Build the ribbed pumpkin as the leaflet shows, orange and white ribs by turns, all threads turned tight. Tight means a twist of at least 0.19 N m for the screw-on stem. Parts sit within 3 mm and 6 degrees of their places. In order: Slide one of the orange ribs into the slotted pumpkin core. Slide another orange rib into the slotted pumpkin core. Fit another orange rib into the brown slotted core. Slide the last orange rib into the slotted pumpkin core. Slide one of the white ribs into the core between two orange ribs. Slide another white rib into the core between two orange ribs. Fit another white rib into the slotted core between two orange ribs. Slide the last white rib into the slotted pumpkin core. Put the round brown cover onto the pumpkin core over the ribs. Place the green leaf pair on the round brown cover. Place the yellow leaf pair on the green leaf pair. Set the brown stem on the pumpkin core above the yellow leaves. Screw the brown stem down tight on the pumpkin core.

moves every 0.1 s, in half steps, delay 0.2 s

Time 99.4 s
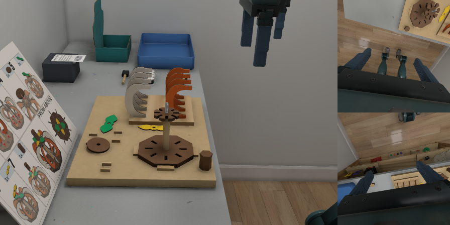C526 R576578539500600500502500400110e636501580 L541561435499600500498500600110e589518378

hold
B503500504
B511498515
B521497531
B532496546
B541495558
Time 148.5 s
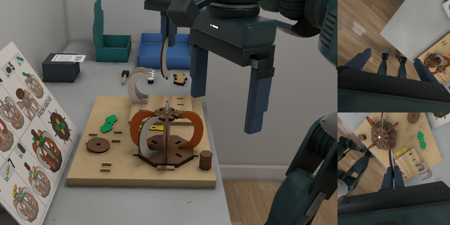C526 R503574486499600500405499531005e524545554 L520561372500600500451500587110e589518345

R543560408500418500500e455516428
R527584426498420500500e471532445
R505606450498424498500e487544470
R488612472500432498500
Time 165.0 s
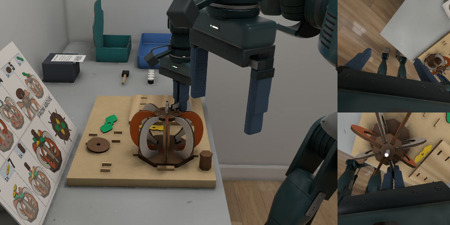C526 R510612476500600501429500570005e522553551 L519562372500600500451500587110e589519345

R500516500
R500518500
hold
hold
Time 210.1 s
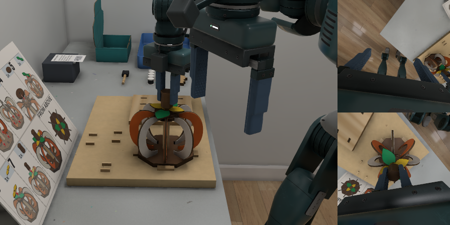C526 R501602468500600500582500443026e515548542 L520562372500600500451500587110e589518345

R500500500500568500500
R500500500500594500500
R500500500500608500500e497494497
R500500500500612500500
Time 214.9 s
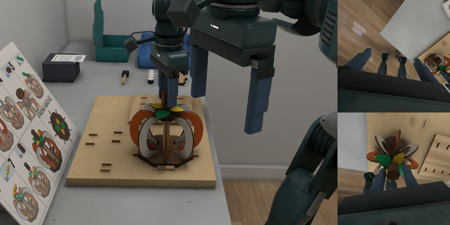C526 R502602468500600501450500587042e515549542 L520561372500600500451500587110e589518345

R500500500500388500500
R498498500500388500500
R500498500500388500500
R500500500500388500500
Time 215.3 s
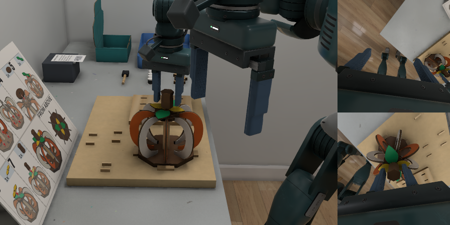C526 R501603468500600501403500524042e515548542 L520562372500600500451500587110e589519345

R500500500500388500500
R500500500500388500500e500494500
R500500500500388500500
R500500500500388500500
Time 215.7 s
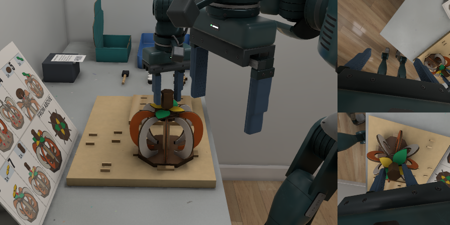C526 R501602468500600501415500447042e515549542 L519561372500600500451500587110e589519345

R500502500500388500500
R500500500500388500500
R500500500500388500500
R500500500500388500500e500494500
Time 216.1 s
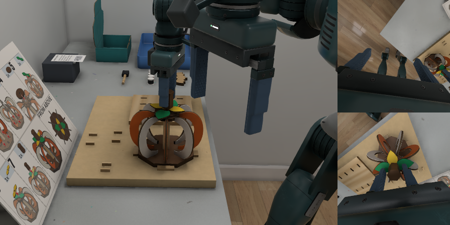C526 R501602468500600500480500402042e515548542 L520562372500600500451500587110e589519345

R500500500500388500500
R500500500500402500500
R500502500500426500460
R500500500500456500460
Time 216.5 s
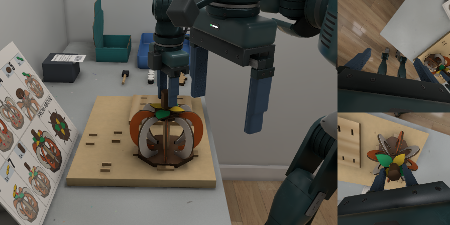C526 R501602468500600500556500417042e515548542 L519561372500600500451500587110e589518345

R500500500500482500460
hold
R500500500
hold
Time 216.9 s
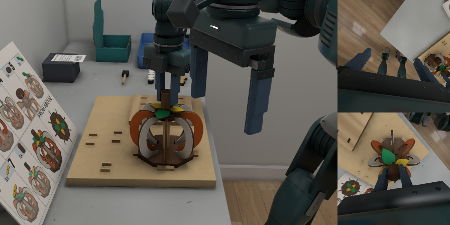C526 R501602468500600500582500443026e515548542 L520562372500600500451500587110e589518345

hold
R500500500500516500500
R500500500500538500500
R500500500500568500500
R500500500500594500500
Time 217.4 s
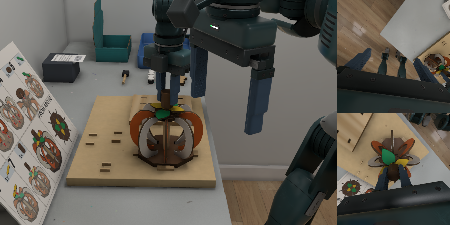C526 R501603468500600500580500440026e515548542 L520561372500600500451500587110e589518345

R500500500500608500500e500498502
R500500500500612500500
R498500500500612500500
R498500502500612500500
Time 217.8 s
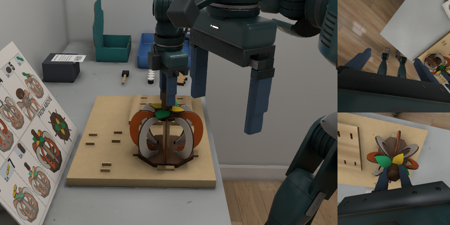C526 R502603467500600500531500405026e515548542 L520561372500600500451500587110e589518345

R500500502500612500500
R500500502500612500500e500496500
R500500502502612500500
R500500502502612498500
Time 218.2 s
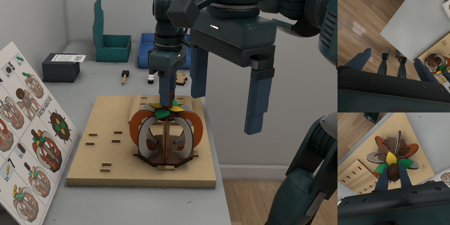C526 R501602467500600500445500417026e515548542 L520562372500600500451500587110e589518345

R500500502500612498500
R500500502500614500500
R500500502500614500500
R500502500502612500500e498496498
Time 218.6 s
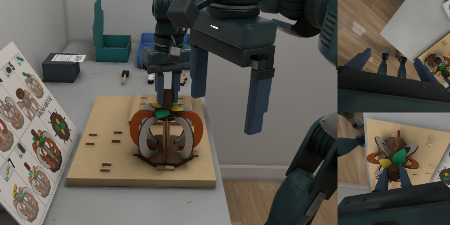C526 R501602467500600500404500472026e515549542 L520562372500600500451500587110e589518345

R500502500502612500500
R500500502500612500500
R500500502500612500500
R500500502500612500500
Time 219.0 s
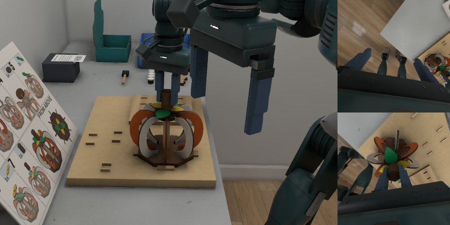C526 R501603467500600501414499550026e515548542 L520562372500600500451500587110e589518345

R502502500500612500500
R502500500500612500500e500498502
R500500500500612500500
R500502500500612498500
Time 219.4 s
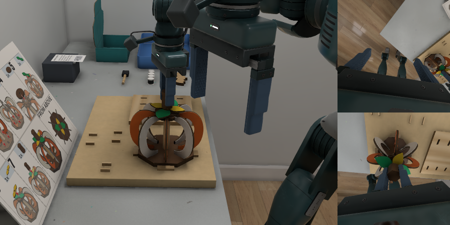C526 R501603468500600500476500597026e515549542 L519562372500600500451500587110e589518345

R500500500500614498500
R502500500500612500500
R502500500500596500500e500498502
R500500500500574500500
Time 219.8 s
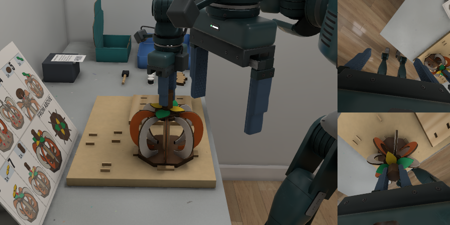C526 R501603468500600500554500584026e515549542 L519562372500600500451500587110e589518345

R500500500500546500500
hold
hold
R500500500500500500516
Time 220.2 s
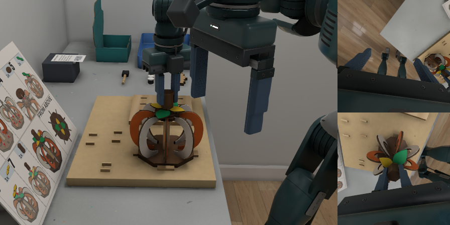C526 R501603468500600500590500544026e515549542 L520561372500600500451500587110e589518345

hold
hold
hold
hold
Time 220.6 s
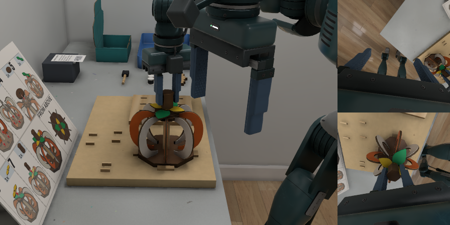C526 R501603468500600500591500542035e515549542 L520562372500600500451500587110e589518345

R500500500500484500500
R500500500500460500500
R500500500500432500500
R500500500500408500500
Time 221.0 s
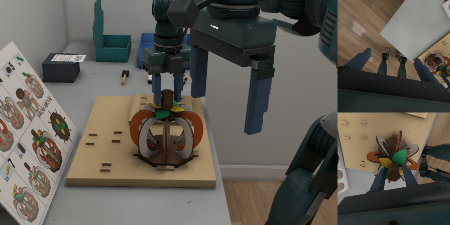C526 R501603468500600500589500546042e515549542 L520561372500600500451500587110e589518345

R500500500500392500500e500496502
R500500500500388500500
R500500500500388500500
R500500500500388500500
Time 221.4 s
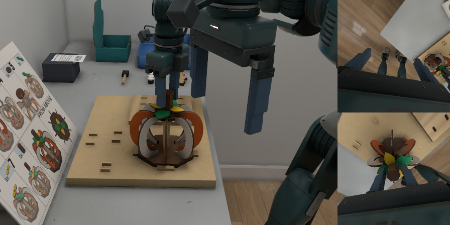C526 R501603468500600501547499588042e515549542 L519561372500600500451500587110e589518345

R500500500498388500500
R500500500498388500500e500496502
R500500500500388502500
R500498500500388502500
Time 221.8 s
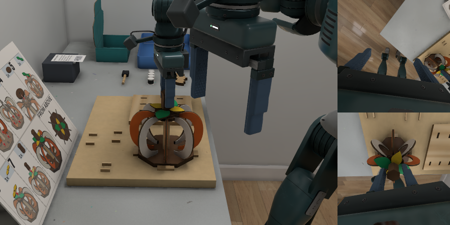C526 R501603468500600500459500591042e515549542 L520562372500600500451500587110e589518345

R500498500500388500500
R500500500500388500500e500496502
R500502500500388500500
R500500500500386500500
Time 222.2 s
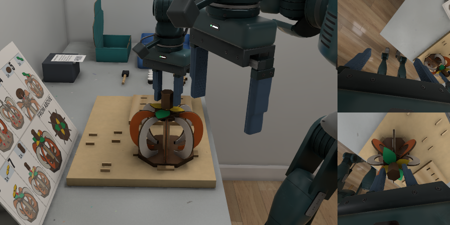C526 R501603468500600500410500543042e515549542 L520561372500600500451500587110e589518345

R500500500500388500500
R500500500500388500500
R500500500500388500500e500496502
R500500500500388500500
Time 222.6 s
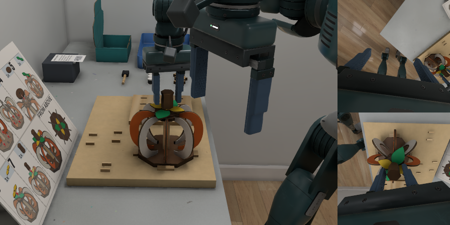C526 R501603468500600500406500465042e515549542 L520561372500600500451500587110e589518345

R500500500500388500500
R500502500500388500500
R500500500500388500500e500496502
R500500500500388500500
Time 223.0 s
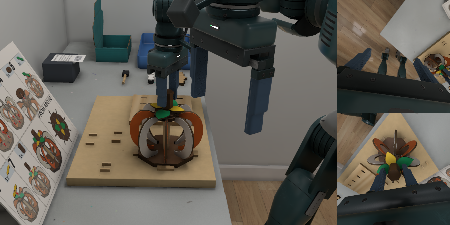C526 R501603468500600500470500405042e515549542 L520562372500600500451500587110e589518345

R500500500500388500500
R500500500500388500500
R500500500500402500500
R500500500500426500460
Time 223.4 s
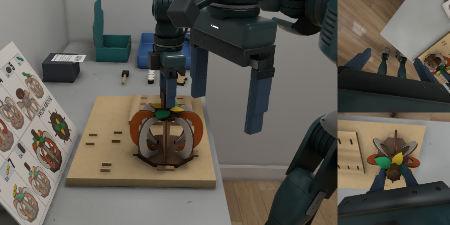C526 R501603468500600500539500408042e515548542 L520561372500600500451500587110e589518345

R500500500500456500460
R500500500500482500460
hold
R500500500
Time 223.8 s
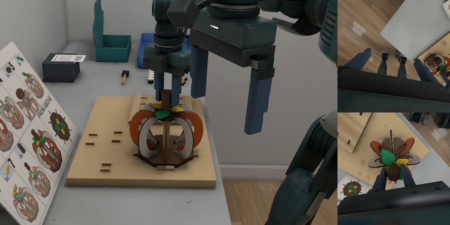C526 R501603468500600500581500442031e515548542 L520562372500600500451500587110e589518345

R500500500500516500500
R500500500500540500500e498490500
R500500500500570500500
R500500500500596500500
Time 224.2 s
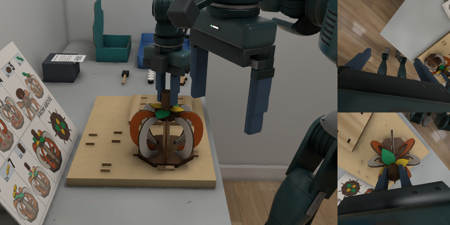C526 R501603468500600500580500440026e515549542 L520561372500600500451500587110e589518345

R500500500500612500500
R500500500500616500500
R500500500500616500500
R500500502500616500500
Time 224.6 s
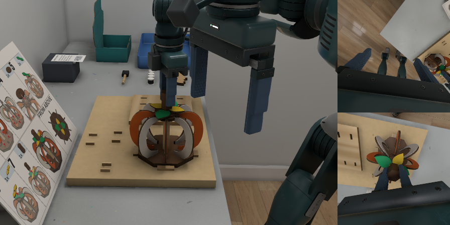C526 R501603467500600500530500405026e515548542 L519561372499600500451500587110e589519345

R500500502500616500500
R500500502500616500500
R500500502502616500500e500498500
R500500502502616498500
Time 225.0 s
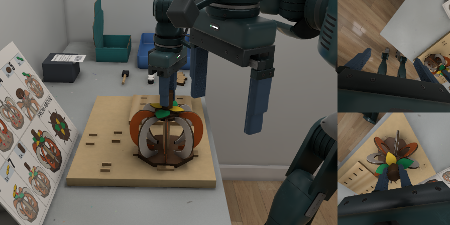C526 R501603467500600500449500414026e515549542 L519562372500600500451500587110e589519345

R500500502500616498500
R500502500500616500500
R500502500500616500500e497496497
R500502500500616500500
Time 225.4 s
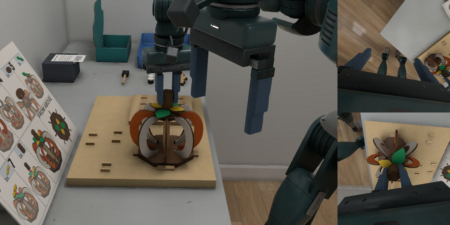C526 R501603468500600500402500479026e515549542 L520562372500600500451500587110e589518345

R500500502500616500500
R500500502500614500500
R500500502500598500500
R500500502500578500500
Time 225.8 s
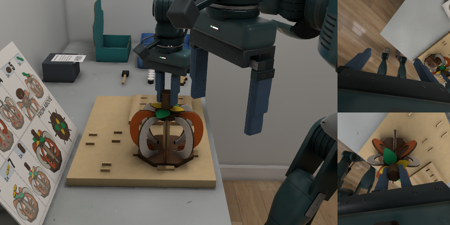C526 R501603467500600501419499558026e515549542 L519562372500600500451500587110e589519345

R500500500500558500500
R500500500500546500500
R500500500500542500500
R500500500500542500500
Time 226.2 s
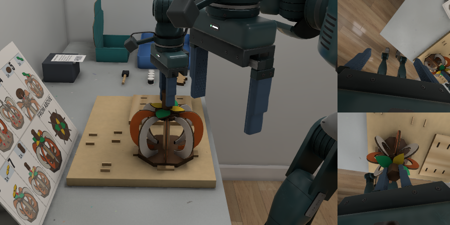C526 R501603468500600500465500594026e515549542 L519561372500600500451500587110e589519345

R500500500500542500500
R500500500500542500500
R502500500500530500500
hold
